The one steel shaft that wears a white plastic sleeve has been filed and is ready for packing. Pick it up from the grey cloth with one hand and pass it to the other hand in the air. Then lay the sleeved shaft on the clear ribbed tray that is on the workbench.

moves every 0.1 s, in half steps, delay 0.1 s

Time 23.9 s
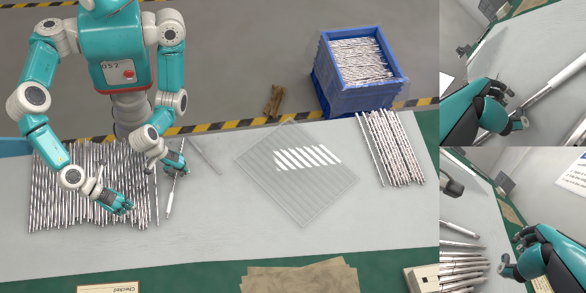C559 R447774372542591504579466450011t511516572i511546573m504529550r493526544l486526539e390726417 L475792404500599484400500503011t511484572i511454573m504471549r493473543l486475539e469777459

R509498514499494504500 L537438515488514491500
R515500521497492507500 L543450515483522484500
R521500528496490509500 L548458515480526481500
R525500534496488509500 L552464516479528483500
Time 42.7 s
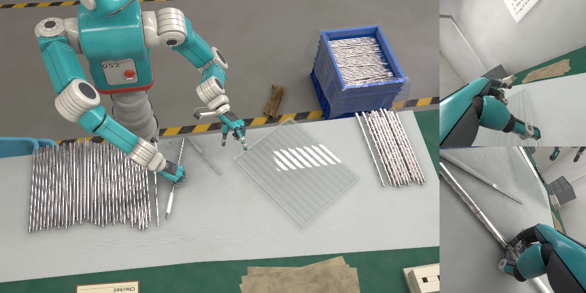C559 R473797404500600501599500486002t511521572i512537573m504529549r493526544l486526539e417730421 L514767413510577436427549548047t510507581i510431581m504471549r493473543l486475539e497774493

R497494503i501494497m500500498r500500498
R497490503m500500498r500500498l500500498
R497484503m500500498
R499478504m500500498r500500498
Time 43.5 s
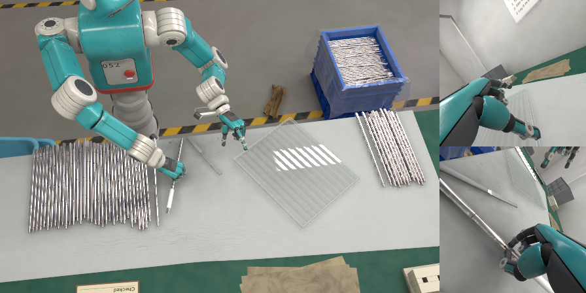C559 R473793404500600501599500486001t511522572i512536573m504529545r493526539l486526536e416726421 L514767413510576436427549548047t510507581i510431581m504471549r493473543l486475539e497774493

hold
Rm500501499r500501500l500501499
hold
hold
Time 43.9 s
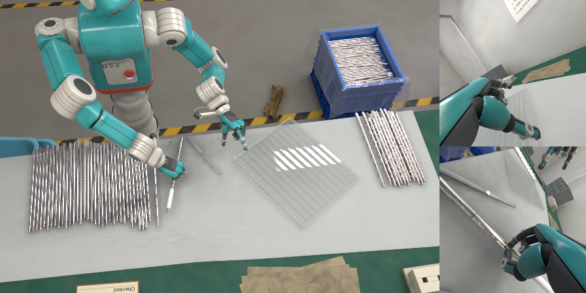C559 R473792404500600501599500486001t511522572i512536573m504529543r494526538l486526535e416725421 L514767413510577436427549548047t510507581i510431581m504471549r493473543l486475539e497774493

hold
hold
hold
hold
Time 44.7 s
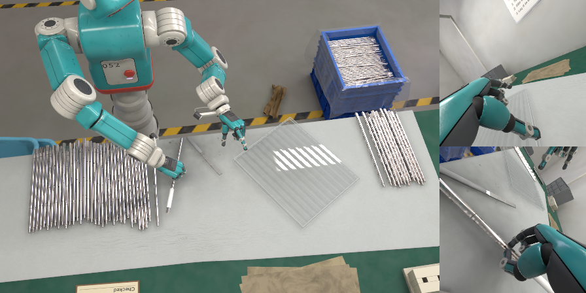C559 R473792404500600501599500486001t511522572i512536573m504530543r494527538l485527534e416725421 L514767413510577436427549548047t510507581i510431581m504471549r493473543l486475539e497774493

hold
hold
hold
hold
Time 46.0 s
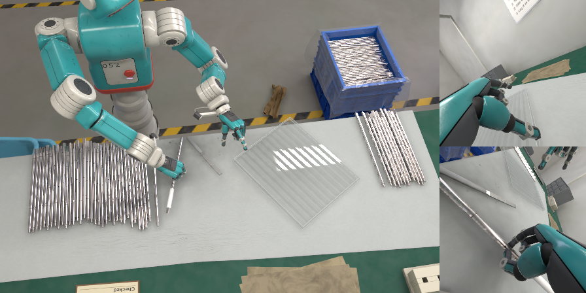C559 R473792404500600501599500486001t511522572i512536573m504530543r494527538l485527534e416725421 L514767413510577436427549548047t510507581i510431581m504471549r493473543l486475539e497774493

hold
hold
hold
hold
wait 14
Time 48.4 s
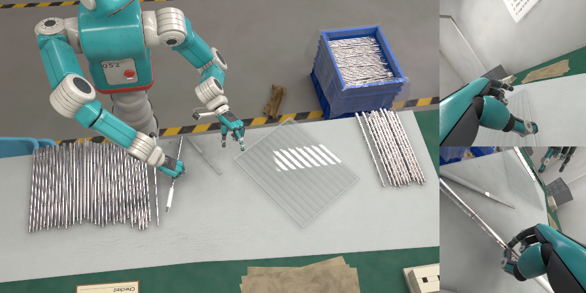C559 R473790404500600501599500486001t511522572i512536573m504530543r494527538l485527534e415723421 L512767413510576436427549548029t510496582i510444583m504471549r493473543l486475539e496775492

R492470488503512499500e487494495 L468498489t500492500i500505500
R489470478504516500500e487494495 L460498486t500502500
R488472471505520498500e485498494 L453498483t500497500i501508499m500500499r500500499
R486476464505522498500e486506492 L445500480i500502500m500500501r500501500
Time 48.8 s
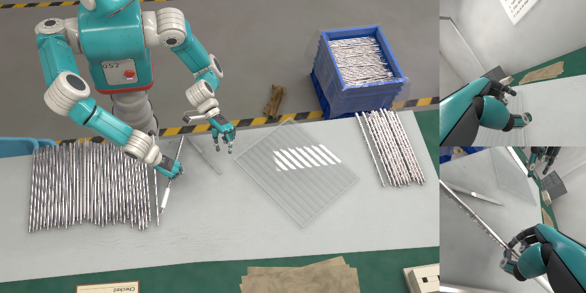C559 R472784400501600503597500476001t511522572i512536573m504530543r494527538l485527534e413721420 L506767410510576436427549548022t510492583i510449583m504471549r493473543l486475539e494777488

R484482459505522498500e485516494 L437502475m500500501e483514474
R482486458505522498500e485522494 L431502473t500498499i500501500m500500501r500500501e455510456
R482490458503520497500 L426504470t500498500i500499500e439514454
R483494461503520497500 L422508469e452510453
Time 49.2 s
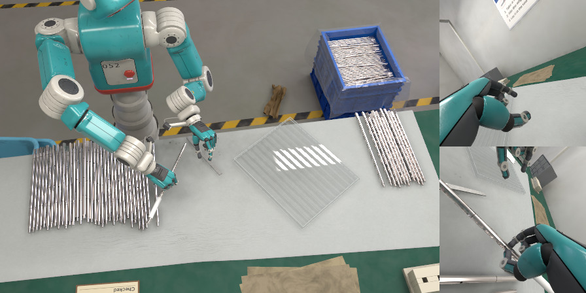C559 R469781391503600507592499461001t511522572i512537573m504530543r494527538l485527534e409723419 L492768404510577436427549547016t510488582i510452583m504471549r493474544l486475539e487780480

R486494464505518498500 L424512470501500498500e477500456
R488496470504516500500 L431516473e490494460
R490496477503514499500 L442518477e494492465
R490498483501510498500 L455516484e498494473
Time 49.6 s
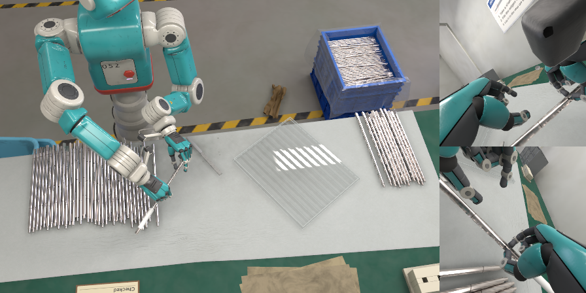C559 R467781383506599509586500449001t511522572i512537573m504530543r494527538l485527534e409726419 L477771398511577437428550548016t510487582i510451583m504471549r493473544l486475539e480781472

R493498491500506500500 L470514490e501496481
R495498496500504500500e502518501 L483510495e503496486
hold
hold
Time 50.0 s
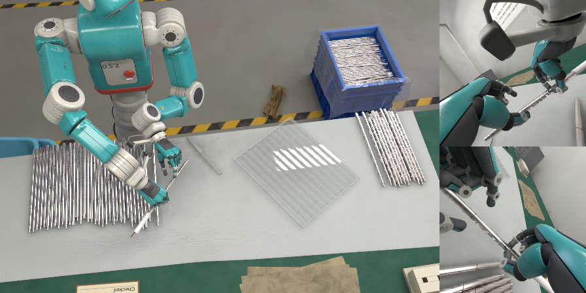C559 R466781380507599510584500445001t511522572i512537573m504530543r494527538l485527534e410729419 L471774395511577437428550548016t510487582i510451583m504471549r493473544l486475539e480780468

hold
hold
hold
R497496507
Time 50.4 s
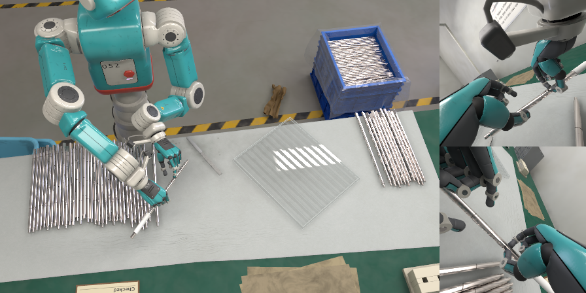C559 R466781380507599510584500445001t511522572i512537573m504530543r494527538l485527534e409729419 L472774395511577437428550548016t510487582i510451583m504471549r493473544l486475539e480780468

hold
hold
hold
L495502496498498499500
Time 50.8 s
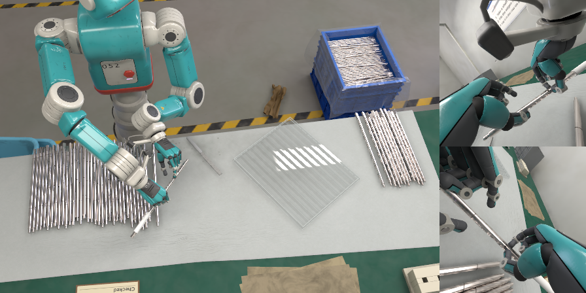C559 R466781380507599510584500446001t511522572i512537573m504530543r494527538l485527534e409729419 L472774395511577437428550548016t510487582i510451583m504471549r493473544l486475539e480780468

L494506489498496499500e500494483
L492512482500494500500e505490472
L494516478500494500500e504488469
L494518476498494499500e505488472
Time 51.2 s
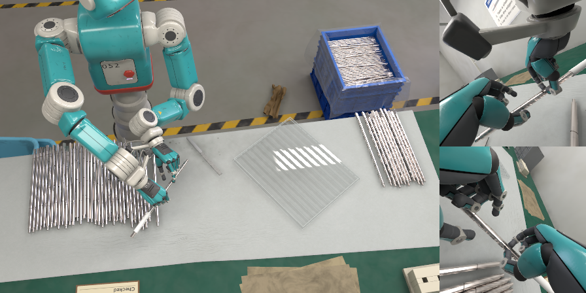C559 R466781380507599510584500446001t511522572i512537573m504530543r494527538l485527534e409729419 L471776392513576437426550545016t510487582i510451583m504471549r493473544l486475539e480779465

L497520480t500497500i500504500e503490477
L500516485t500494499i500505500m500500499r500500499
L499508491t500497500i500503500m500501500
L499502497t500494499i500504499m500500499
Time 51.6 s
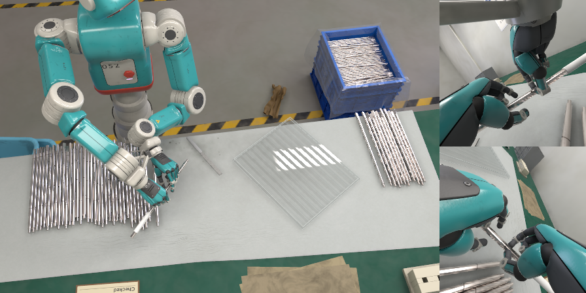C559 R466781380507599510584500446001t511522572i512537573m504530543r494527538l485527534e409729419 L470780388515576437425551543011t510483582i510454583m504471549r493473543l486475539e481777461

L499500502t500501500i499500500m500500501
Li500499500
Lt500497500i500503500m500500501r500500501
Lt500496500
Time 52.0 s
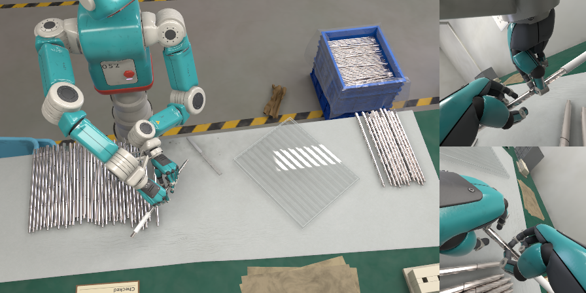C559 R466781380507599510584500446001t511522572i512537573m504530543r494527538l485527534e409729419 L470780387515576437425551543010t510483582i510455582m504472549r493473543l486475539e480777461

Li500504500
Lt499496500i500503500
Lt500496500i501503500
Li501504500
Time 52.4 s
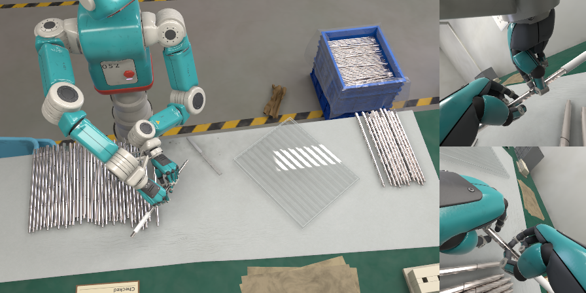C559 R466781380507599510584500446001t511522572i512537573m504530543r494527538l485527534e409729419 L470780387515576437425550543002t510478582i510459582m504472549r493473544l486475539e480777461

Lt500496500
Lt500496500i500504500
Lt500499500i500504500
Lt501498499i500502499
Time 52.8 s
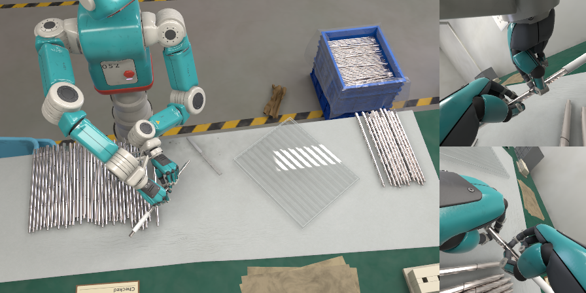C559 R466781380507599510584500446001t511522572i512537573m504530543r494527538l485527534e409729419 L470780387515576437425550543000t510475582i511462583m504472549r493473544l486475539e480777461

Lt501493497i501506497m500500498r500500498
Lt501493498i501504498l500500499
Lm500500498
Lm500500498r500500498l500500498
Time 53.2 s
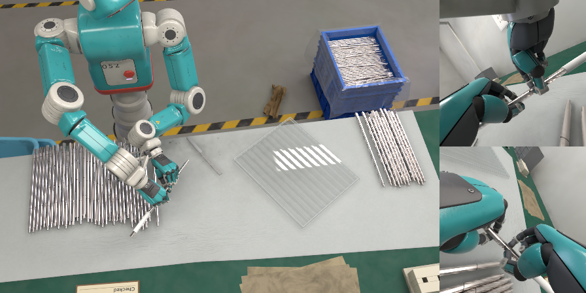C559 R466781380507599510584500446001t511522572i512536573m504530543r494527538l485527534e409728419 L470780387515576437425550543000t510474582i511464582m504471548r493473542l486475538e480777461

Lt500493498i500505499m500500498
Lm500500498
Li501506498r500499499l500499499
Lt501494498m500500499
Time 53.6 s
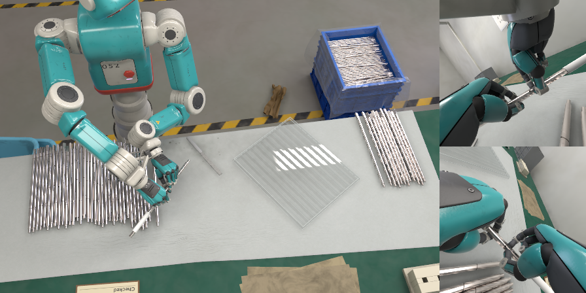C559 R466781380507599510584500445001t511522572i512536573m504530543r494527538l485527534e409729419 L470780387515576437425550543000t509473582i511464583m504471545r493473541l486474537e480777461

Rt502505498i501496498r500501499 Lr500499499
Rt500502499i500499499r500501500 Lt501493498m500500499r500500499l500499499
Rt500499500i500501500r500499500 Lt501493497
Rt499497500i499503500r500499500 Li501506497r500500499
Rt499494500i499505500 Lt501492497
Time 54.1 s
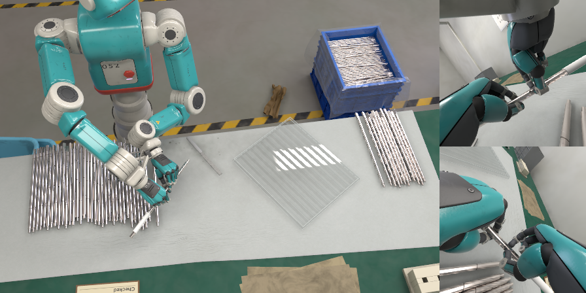C559 R466781380507599510584500446003t511521572i512537573m504530543r494527538l485527534e409728419 L470780387515576437425550543000t510473582i511464582m504471544r493473539l486473535e480777461

Rt499489500i499512500m500499503r500500501l500500501 Lm500499499
Rt500492500i499510499m500500504r500501503l500499504 Li501506498
Rt500497500m500500504r500500504
Ri500502500m500500503l500500501
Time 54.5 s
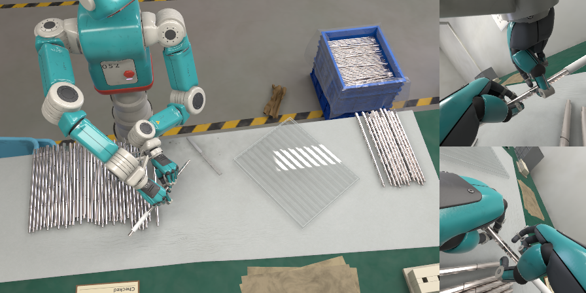C559 R466780380507599510584500446017t511512572i511548573m504529546r494527540l485526536e409728419 L470780387515576437425550543000t509473582i511464582m504470543r493472539l485473535e480777461

Rm500499502r500499503l501500502 Lt502491497r500500499
R497496503 Ll500500499
R494486500m500500501 Lm500500499
R489474496501502498500
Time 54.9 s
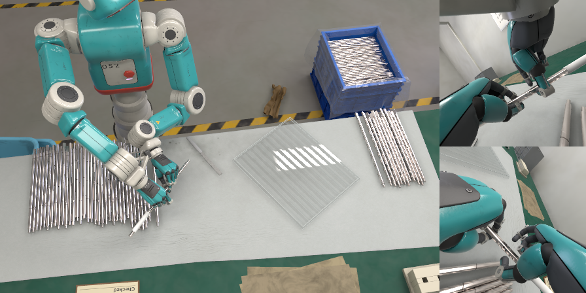C559 R466780380507599510584500446016t510513572i511549573m504528548r494526543l486526539e409728419 L470780387515576437425550543000t510473582i511464582m504470543r493473538l485473535e480777461

R475460486501506492500 L503498503500498500500
R463452479500510485500 L507498505500496500500
R452454474496516477500 L513498510499494502500
R446460472495520474500 L521498513499490502500
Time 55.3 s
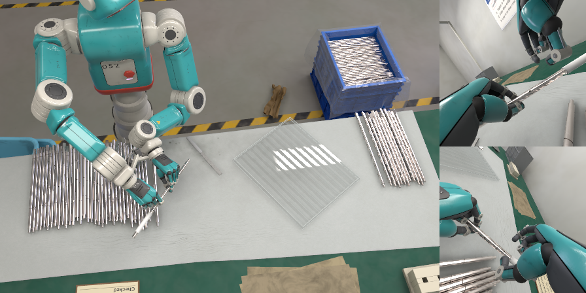C559 R460772376515598509580493441016t511513572i511549573m504529549r494526544l486526539e404725417 L472780388516576437424550542000t510473582i511464582m504470543r493473538l485473534e481777461

R443468471498520473500 L530496516499486502500
R440474472498520471500e441504502 L540496518499484502500
R438480473497520471500e445510502 L548498521501480503500
R438484473496520473500e448518505 L555498524500476504500
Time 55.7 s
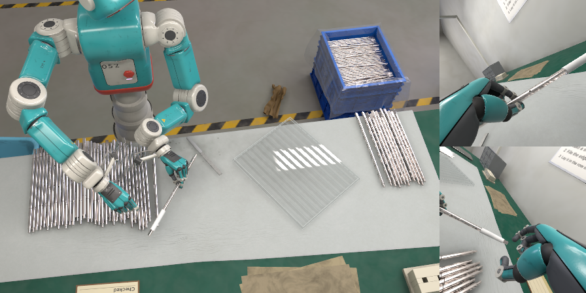C559 R449765368536593503567476430016t511513572i511549573m504529549r494526544l486526539e390723417 L479780391521576439420549534000t510473582i511464582m504470542r493473538l485473534e483777463

R443488475497518475500e456524508 L559498526499474504500
R451492478498516478500 L559498526499476504500
R465494486500512485500 L559498526501476503500
R477498493499506491500 L559498526500474504500
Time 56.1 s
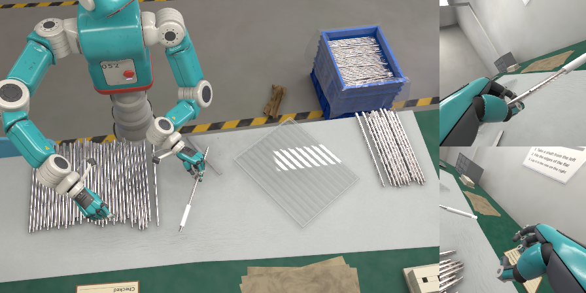C559 R437763362552586496553464423016t511513572i511549573m504529549r494526544l486526539e379727419 L492780396529577443413547518000t510473582i511464582m504470542r493473538l485473534e486777466

R490498498 L561498526500474504500
L561498526499474504500
R500498504500502500500 L559498526499474502500e518492503
L559500526501474503500e521492502
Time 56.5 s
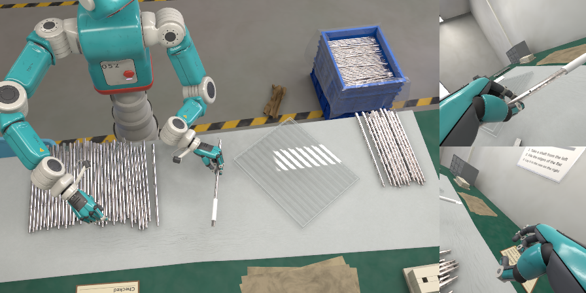C559 R436763361554584495550463422016t511513572i511549573m504529549r494526544l486526539e377729419 L505780401537578450410544501000t510473582i511464582m504470542r493473538l485473534e489777468

L559500526500476504500
L559498526499476504500
L559498526499474504500
L559500526501474503500
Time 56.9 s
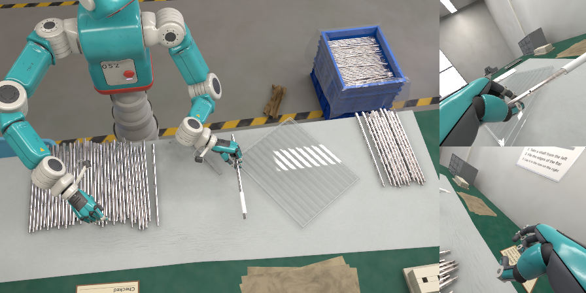C559 R436763361554584494550463422016t511513572i511549573m504529549r494526544l486526539e377729419 L518781406544579458410541485000t510473582i511464582m504470542r493473538l485473534e493776470

L559500526501474503500
L559498526499474504500
L559500526499476504500
L559500526500476504500
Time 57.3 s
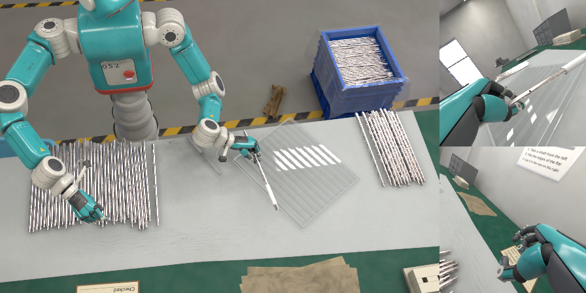C559 R436763361554584494550463422016t511513572i511549573m504529549r494526544l486526539e377728419 L531781411549581467414539468000t510473582i511464582m504470542r493473538l485473534e495774469

L559500526501474503500e518484488
L557502525499474502500e519482486
L556504527499476504500
L555504524499476504500
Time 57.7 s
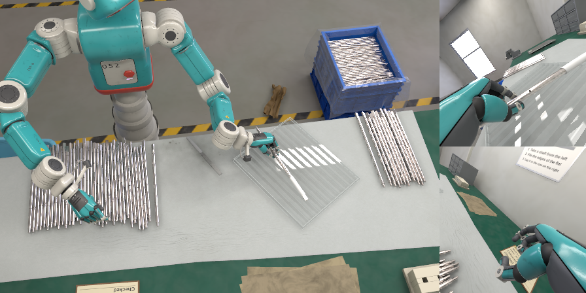C559 R436763361554584494550463422016t511513572i511549573m504529549r494526544l486526539e377728419 L544782417552582476420537452000t510473582i511464582m504470542r493473538l485473534e499771468

L549504522501478503500
L542506519501482503500
L532506517499484502500
L523508513500488500500
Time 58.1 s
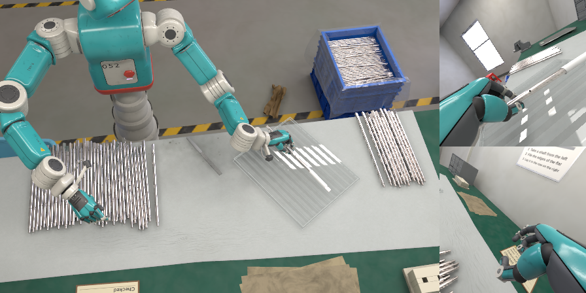C559 R436763361554584494550463422016t511513572i511549573m504529549r494526544l486526539e377728419 L555784421553584484427535441000t510473582i511464582m504470542r493473538l485473534e502768465

L512508509500492500500
L503504503
L499500502
hold
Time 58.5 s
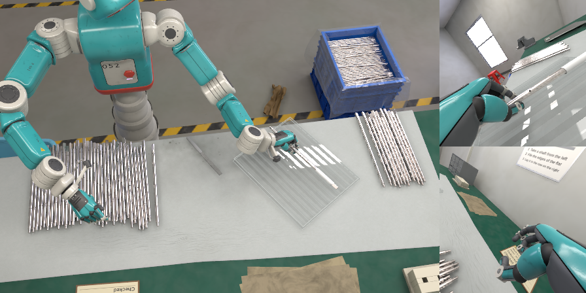C559 R436763361554584494550463422016t511513572i511549573m504529549r494526544l486526539e377728419 L558786422553584487430534437000t510473582i511464582m504470542r493473538l485473534e502767463

L497498503
hold
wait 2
L497496503
L497494503
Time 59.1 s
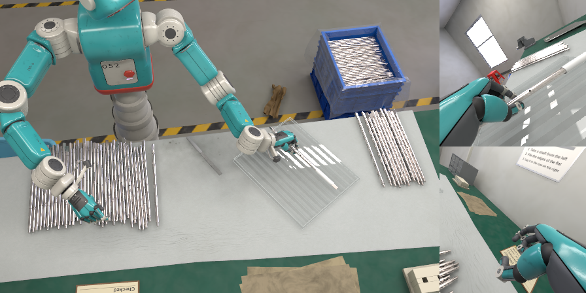C559 R436763361554584494550463422016t511513572i511549573m504529549r494526544l486526539e377728419 L558786422553584487430534437000t510473582i511464582m504470542r493473538l485473534e502767463

hold
L497496503
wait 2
L497500501503498499500
L499504502504498500500
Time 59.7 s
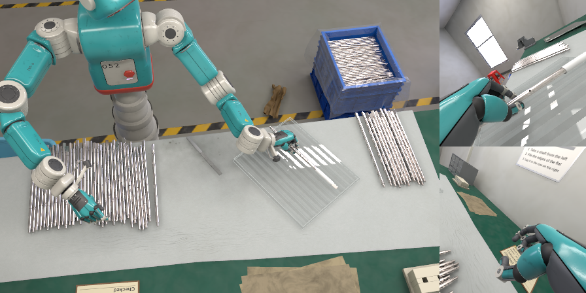C559 R436763361554584494550463422016t511513572i511549573m504529549r494526544l486526539e377728419 L558786422553584487430535437000t510473582i511464582m504470542r493473538l485473534e502767463

L500510500507500499500
L501516498512502496500
L498516499512500496500
L497512501510500497500
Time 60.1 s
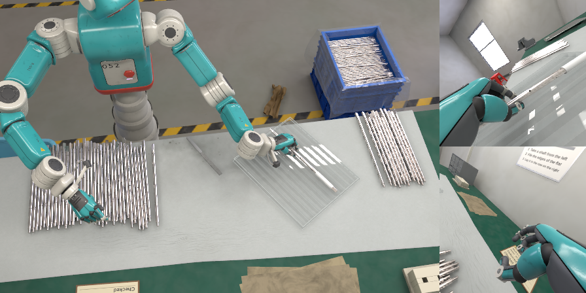C559 R436763361554584494550463422016t511513572i511549573m504529549r494526544l486526539e377728419 L558789421554584493431540440000t510473582i511464582m504470542r493473538l485473534e502766461

L497508501
Lt500494498i501506498
L499498504t500498499i500502499
L499498504t500501500i500499500
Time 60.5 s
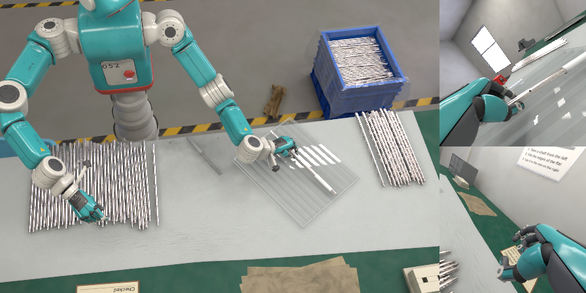C559 R436763361554584494550463422016t511513572i511549573m504529549r494526544l486526539e377728419 L558791421555584496431542441000t510473582i511464582m504470542r493473538l485473534e501766459

Lt500502500i499497500
Li500497500
hold
hold
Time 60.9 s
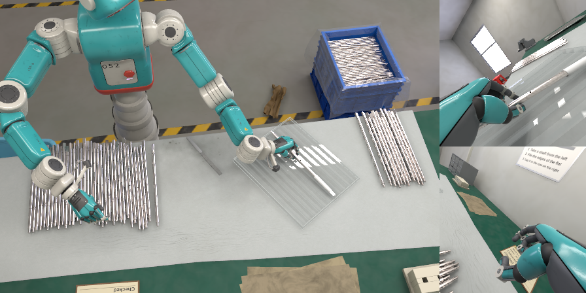C559 R436763361554584494550463422016t511513572i511549573m504529549r494526544l486526539e377728419 L558791421555584496431542441001t509477582i511461582m504470542r493473538l485473534e501766459

Lt501499499i500501500
hold
Lt501500500m500500501r500500501
Lt500501500m500501502l500501501
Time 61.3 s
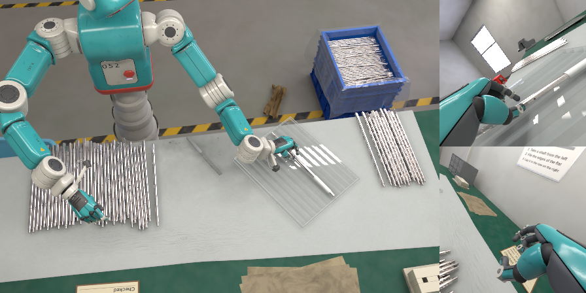C559 R436763361554584494550463422016t511513572i511549573m504529549r494526544l486526539e377728419 L558791421555583496431542441000t510476582i511461582m504470542r493473538l485473534e501766459

L497498503t500502500m500501503r500500502l501501502
Li500499500m500499503r500500503l500500502
Lm500499503l500500501
Lt500502501m500500501l500500501
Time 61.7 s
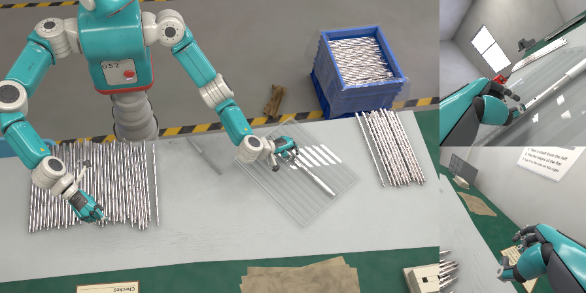C559 R436763361554584494550463422016t511513572i511549573m504529549r494526544l486526539e377728419 L558791421555583496431542441001t510477581i511461582m504471546r493473541l486473536e501766459

L497496503t499508501i499495500m500501502r500501502l501501502
L497494503t499510501i499495500m500501502r500501502l501501503
L499494504t499510501r500500501l500500501
Lt499509500r500500501l500500501
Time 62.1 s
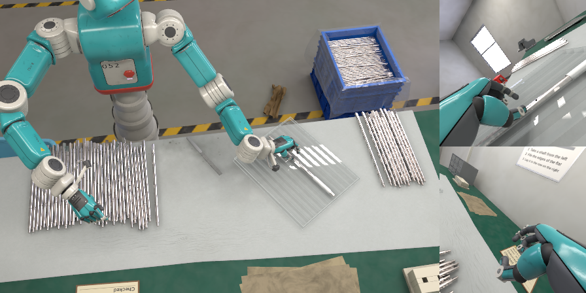C559 R436763361554584494550463422016t511513572i511549573m504529549r494526544l486526539e377728419 L558790421555583496431542441007t510480582i510457582m504471548r494474543l486474539e501766459

L497494503t499508500
L497486503
L496472505t500506501
L493456506t500500501
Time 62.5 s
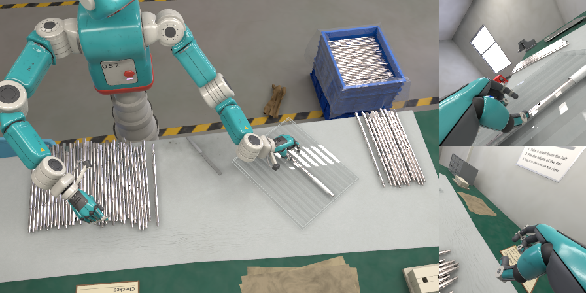C559 R436763361554584494550463422016t511513572i511549573m504529549r494526544l486526539e377729419 L558788421555584496431542441015t509488582i510456582m504471549r494473544l486474539e501766460

L485442511t501496500
L476430518t501494500
L464426525
L456430530t500498500e497508512
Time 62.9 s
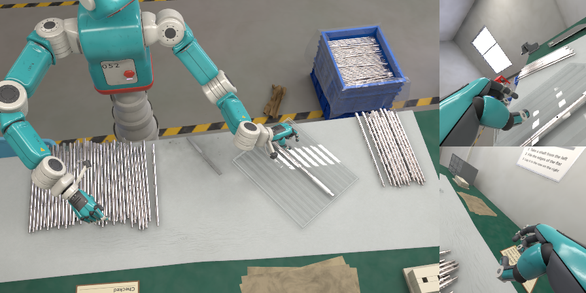C559 R436763361554584494550463422016t511513572i511549573m504529549r494526544l486526539e377728419 L555776424555584496431542441011t510485582i510456582m504471549r494473544l486474539e503766463

L458444529e486514503
L468462522e483514495
L481480514e486508492
L493492508
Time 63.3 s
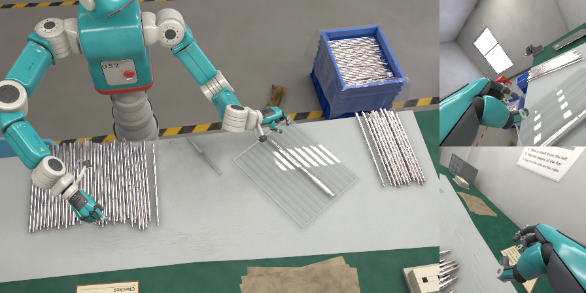C559 R436763361554584494550463422016t511513572i511549573m504529549r494526544l486526539e377729419 L547765428555583496431542441010t510483582i510456582m504471549r494473544l486474539e501769465

hold
hold
hold
hold
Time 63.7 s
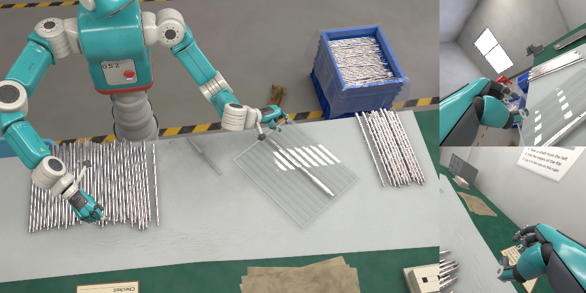C559 R436763361554584494550463422016t511513572i511549573m504529549r494526544l486526539e377728419 L547765429555584496431542441010t510483582i510456582m504471549r494473544l486474539e500769465

hold
hold
hold
hold
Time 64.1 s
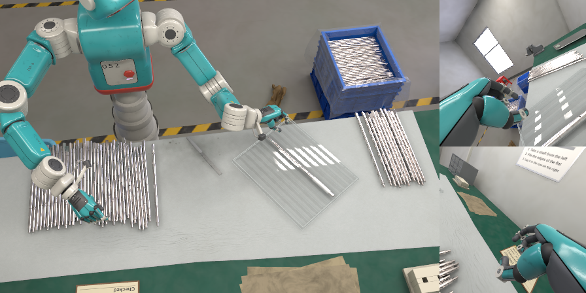C559 R436763361554584494550463422016t511513572i511549573m504529549r494526544l486526539e377728419 L547765429555583496431542441010t510483582i510456582m504471549r494473544l486474539e500769465

done
